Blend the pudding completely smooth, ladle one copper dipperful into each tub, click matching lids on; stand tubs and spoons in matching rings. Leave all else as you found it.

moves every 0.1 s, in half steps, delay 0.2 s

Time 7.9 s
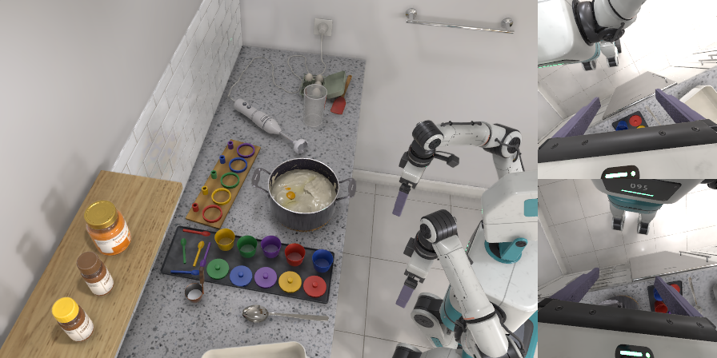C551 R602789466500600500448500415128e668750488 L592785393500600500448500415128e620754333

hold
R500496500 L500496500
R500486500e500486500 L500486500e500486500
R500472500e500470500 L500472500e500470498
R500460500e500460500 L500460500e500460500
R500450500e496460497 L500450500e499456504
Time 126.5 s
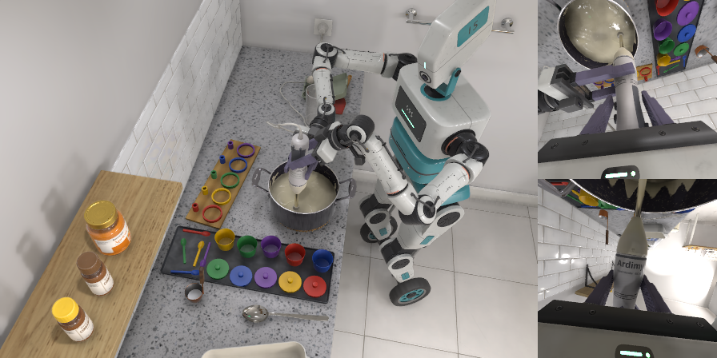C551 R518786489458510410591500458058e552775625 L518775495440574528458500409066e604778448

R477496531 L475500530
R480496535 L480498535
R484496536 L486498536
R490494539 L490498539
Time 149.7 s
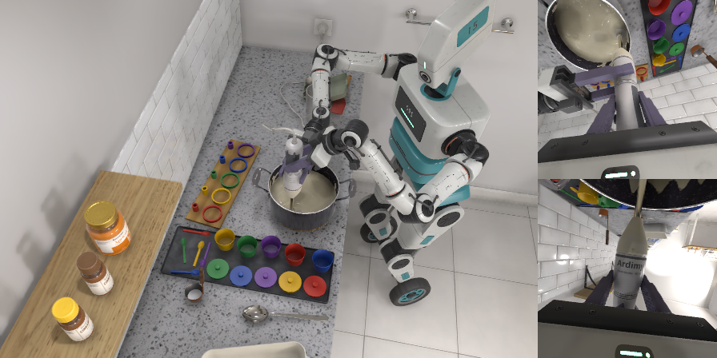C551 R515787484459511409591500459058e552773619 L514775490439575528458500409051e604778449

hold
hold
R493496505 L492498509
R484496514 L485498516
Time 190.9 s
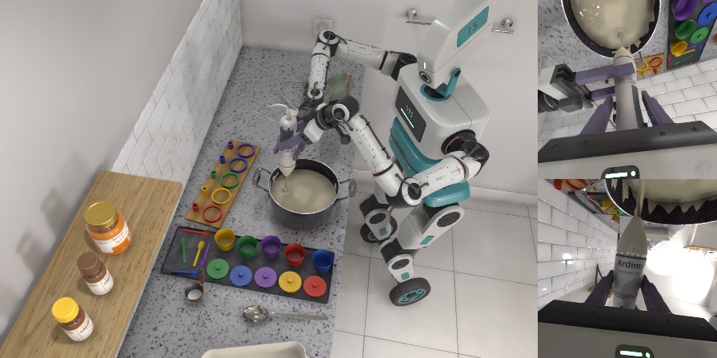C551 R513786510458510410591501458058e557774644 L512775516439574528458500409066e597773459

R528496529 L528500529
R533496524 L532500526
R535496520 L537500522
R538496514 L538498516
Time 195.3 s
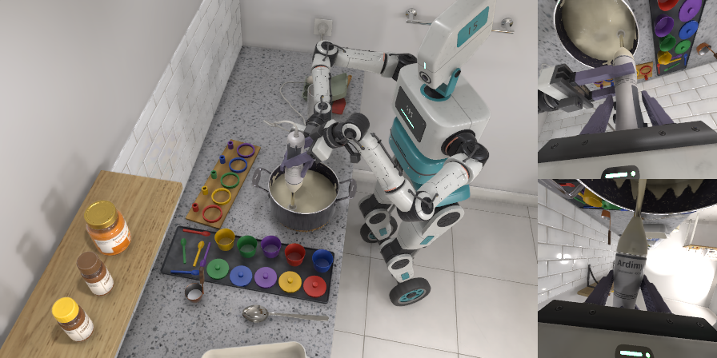C551 R515786491458510410591500458058e553774627 L515775498439574528458500409066e603776450

R484496536502500502500 L482498536
R488496539 L488498537
R494496539 L494498539
R499496540500500500500 L499498540
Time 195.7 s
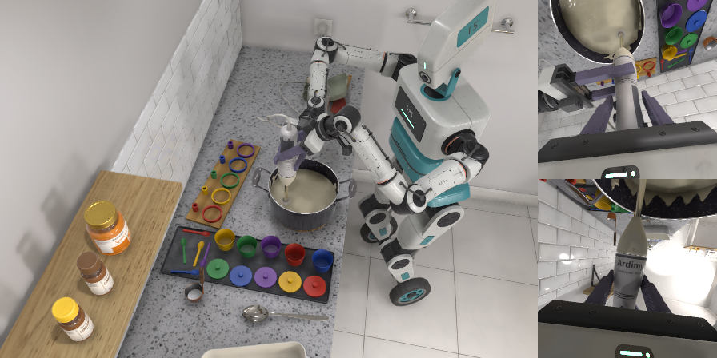C551 R511786499458510410591501458058e554774633 L511775505439574528458500409066e599775455

R504496539 L505498541
R510496540 L510500540
R516496537e512490536 L514500537e497494508
R519496535e513490533 L521500536
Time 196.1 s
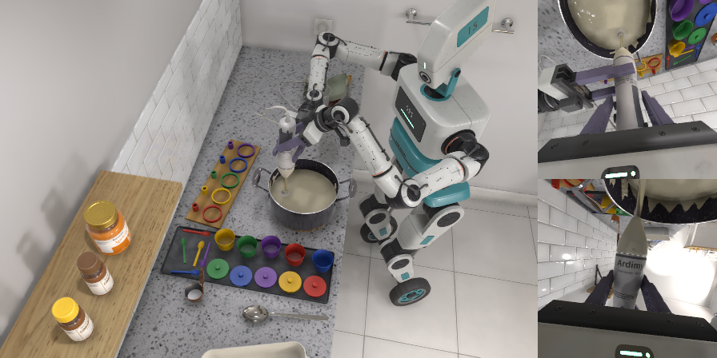C551 R512786508458510410591500458058e556774642 L511775514439574528458500409066e597774459

R523496532e513494533 L525498532
R528498529e513500533 L529498531
R533498524e512498526 L532500526
R537498520e512496524 L535500522
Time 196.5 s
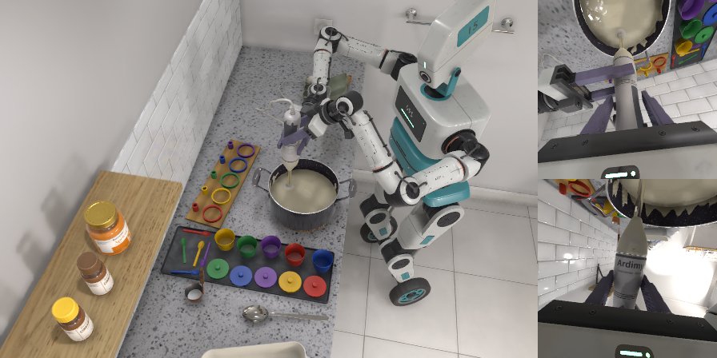C551 R516786515458510410591500458058e559774649 L516775521439574528458500409066e596773459

R538496514e509498518 L538498516
R539498510e508496515 L541498511
R540496504 L542500505
R543498499 L541502499
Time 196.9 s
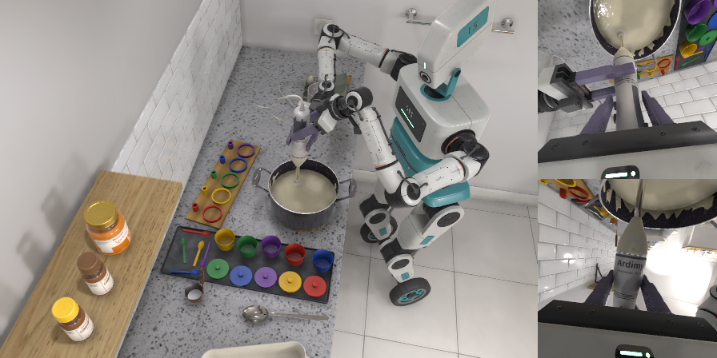C551 R524786518458510410591501458058e561773654 L524775525439574528458500409066e597773458

R541496495 L539500494
R540498490 L540498490
R537498484 L537500484
R536496478 L534500479
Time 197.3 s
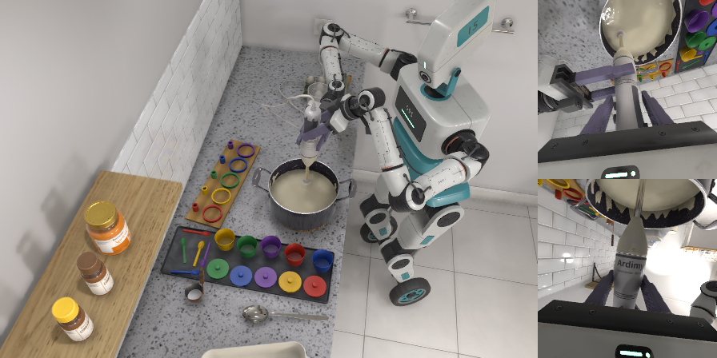C551 R533786518458511410591501458058e561773653 L533775524439574528458500409066e600774454

R533496473 L532500475
R529496470 L529500470
R526498468e486496459 L524500467
R520498465e487496457 L520500465
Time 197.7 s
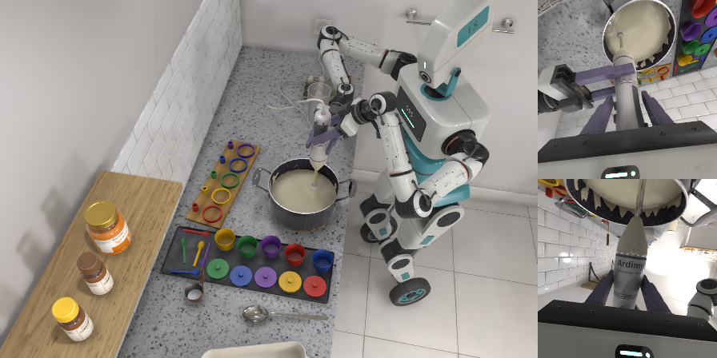C551 R540786512458511410591501458058e558773647 L540775518439574528458500409066e604776449

R514496462e487498457 L514500462
R508494463e488498460 L508500463
R505496468e491498466 L505500470
R502498478e496496477 L502498478
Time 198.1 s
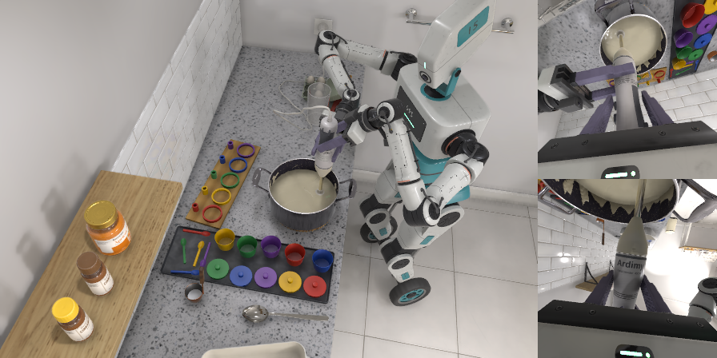C551 R543786504458511410591501458058e555772638 L543775510439574528458500409066e609778444

R502498490e498500489
R500494498
L502500500
hold
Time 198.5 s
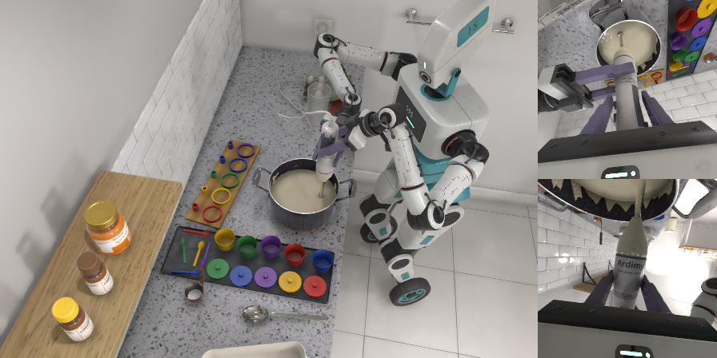C551 R543786501458511410591500458058e554772634 L543775507439574528458500409066e611778442

R502498498 L502500498500500500460
R508498491 L506498491500500500460
R511496480 L511498480500500500460
R510496465 L510500465500500500460
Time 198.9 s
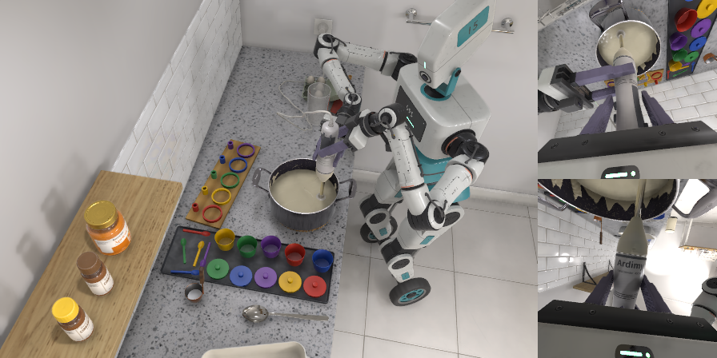C551 R544786500458511410591500458058e554772633 L543775506439574528458500409057e611778442

R501496454 L503502454500500500490
R492496448e496496451 L492502448500500500490
R482496448498500500500e497498455 L484500451500500500490
R471496457e500498462 L473500457
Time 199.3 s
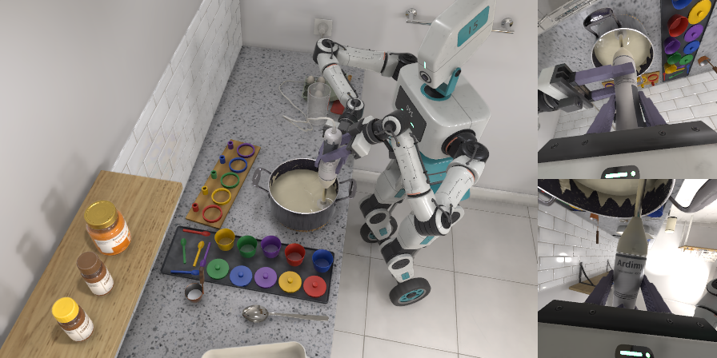C551 R544786491458511410591501458058e553772624 L544775497439574528458500409051e616780438

R461496467e500500476 L463500468
R454496474e499508484 L456500475
R449494479 L451500480
R447496487 L449500488
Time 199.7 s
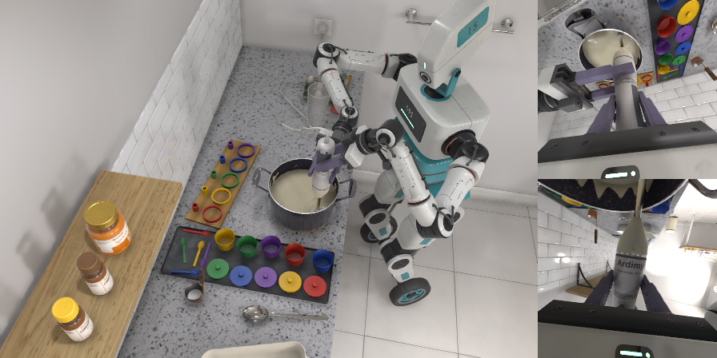C551 R536786482458511410591501458058e553771617 L536775489439574528458500409051e616781438

R446494493 L448500496
R445494501 L447498502
R446494509 L448498510
R447494516 L448498518
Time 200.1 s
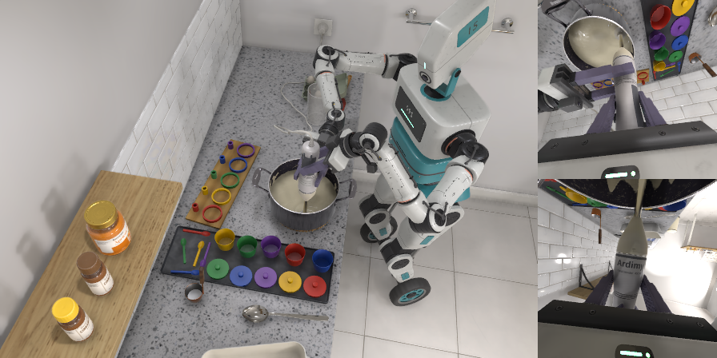C551 R525787481459511410591500458058e552773616 L524775487439574528458501409051e610780443

R450496522 L451500525
R453496529 L454500531
R456494535 L458500536
R461494540e503492533 L465498543
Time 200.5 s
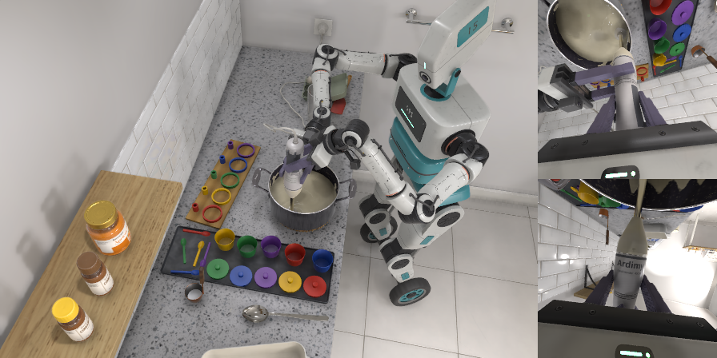C551 R514787485459511410591500458058e552774620 L513775492439574528458501409051e603777450

R468494545e504492537 L470500546
R476494551 L477498551
R481494552 L483498554
R489494555 L491498555e486488522
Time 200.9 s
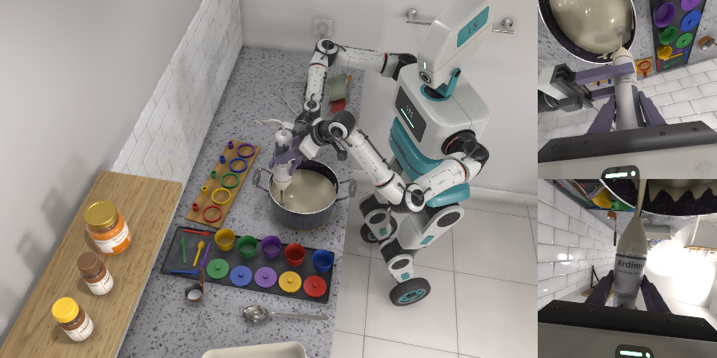C551 R507787495458510410591500458058e553773628 L506775501439574528458500409051e598775457

R495496556 L497500556
R503496555 L505500556
R511494555 L513498555
R520494552 L522498554
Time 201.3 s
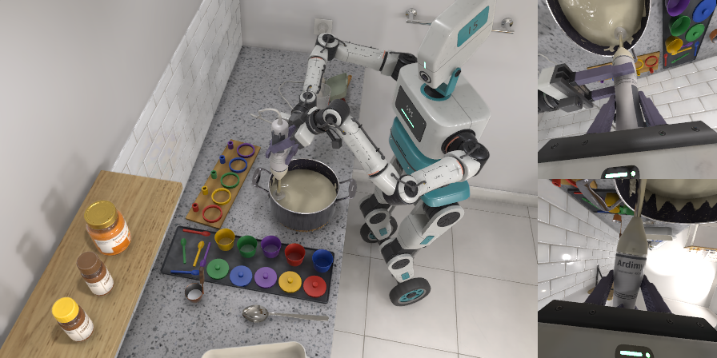C551 R506787506459510410591500458058e555773639 L505775513439574528458500409051e595773462

R526494549 L528498551
R533496546 L533500546
R538496541 L538500541
R543496533 L545500536
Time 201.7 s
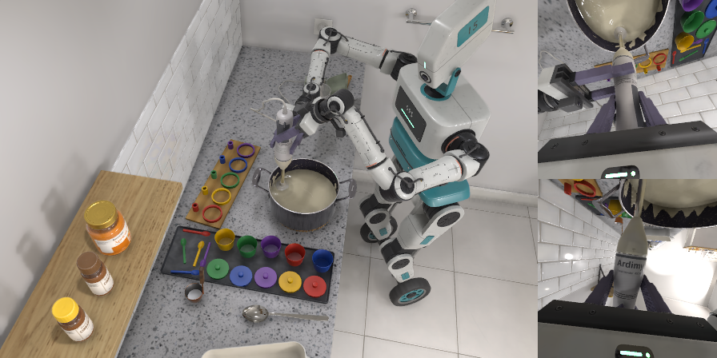C551 R511786517458510410591501458058e559774650 L511775523439574528458500409051e593773464

R548496528 L548500528
R551496523 L553500523
R554496515e515490523 L554500515
R556496507 L556500507
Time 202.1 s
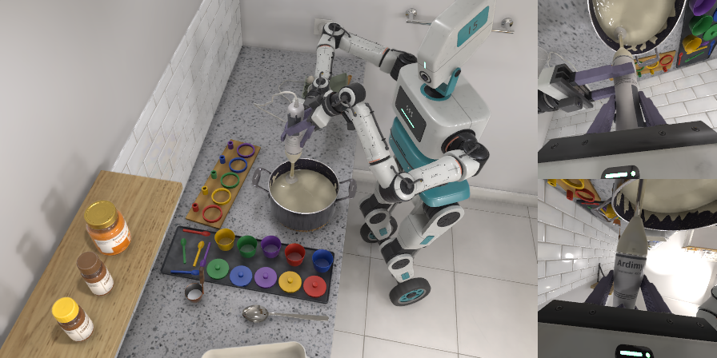C551 R521786523458510410591501458058e563774658 L520775530439574528458500409051e594774463

R555496499 L557500501
R554496493 L556502493
R553498486 L555502487
R550496478 L552502478
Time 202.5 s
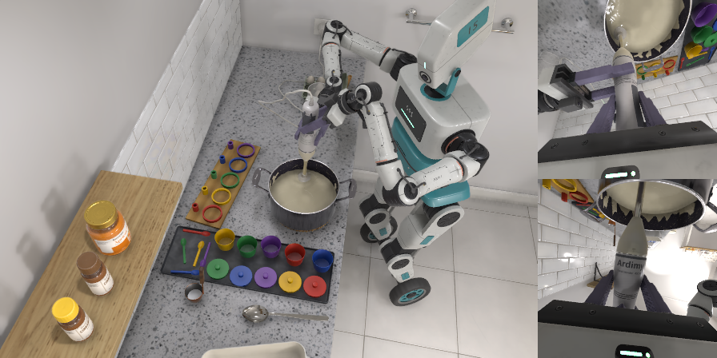C551 R533786524458510410591501458058e564774659 L532775530439574528458500409051e596775459

R547496471 L547500471
R542496464 L542500466
R537496459e478490450 L539500462e530502464
R532496455 L533502457e535504461
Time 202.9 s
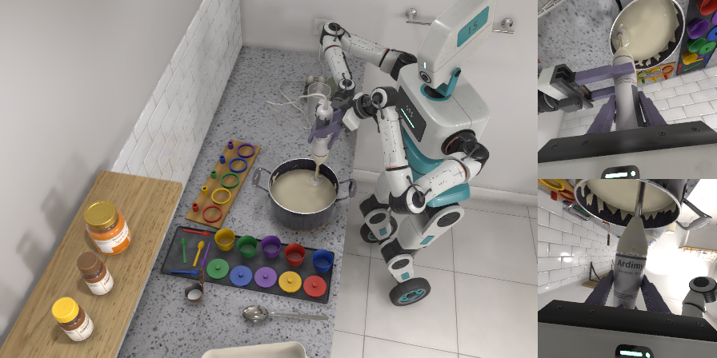C551 R543786518458511410591501458058e560773653 L542775524439574528458500409051e601776453

R526496452 L528500452e541502458
R519496448 L520502451e545498459
R512496449 L512500449e542498464
R505496456 L507500459
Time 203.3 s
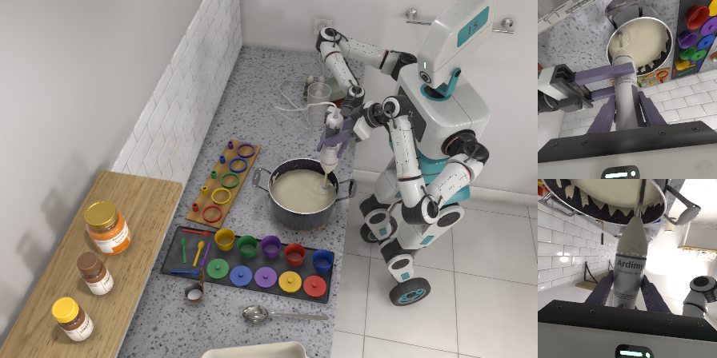C551 R548786507459511410591501458058e556771640 L548775514439574528458500409051e610776444

R501496468 L503500470
L500500486
R499494496
hold
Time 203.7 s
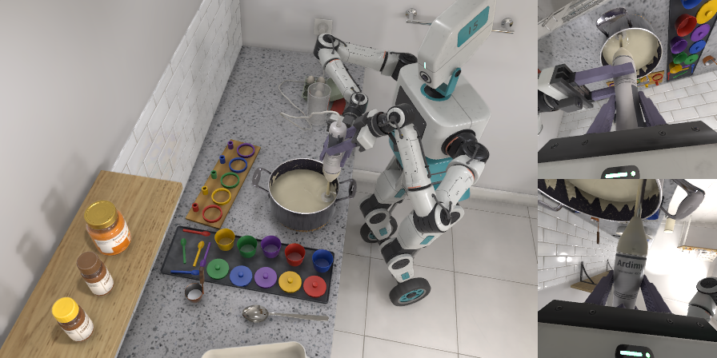C551 R549786500459511410591501458058e554771632 L549775507439574528458500409051e614777440

hold
R500496500
hold
hold
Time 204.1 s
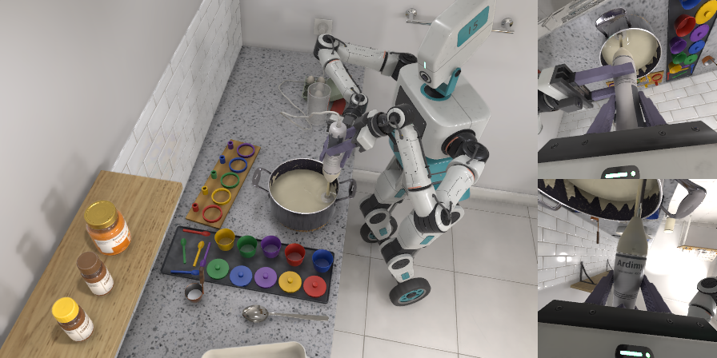C551 R549786500459510410591501458058e554771632 L549775506439574528458500409051e614777440

hold
R498496489 L500500490
R496496477 L496500477
R488496462 L490500462
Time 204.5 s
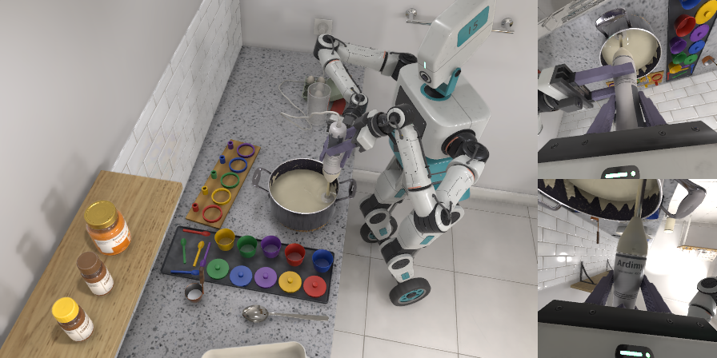C551 R549786499459510410591501458058e554771631 L549775506439574528458500409051e615778439

R481496452 L483500455
R473496453e496500461 L475500453
R469496456e500494464 L471500457
R462494461e499502467 L464498462
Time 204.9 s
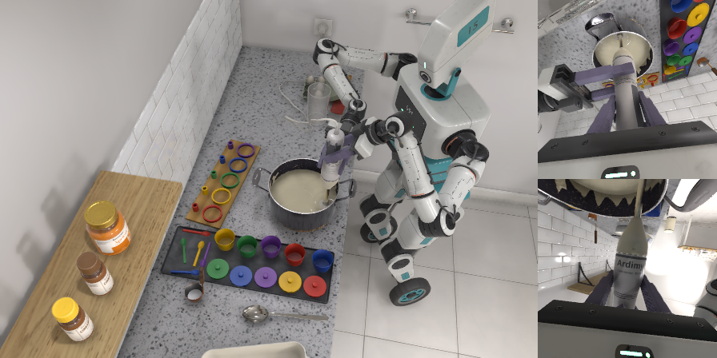C551 R545787490459511410591500458058e553772623 L545775496439574528458500409051e618779437

R457494465e498506473 L459498467
R452494472e499504480 L454500474
R449496479e500502486 L451502480500500500500
R446496485 L447500487
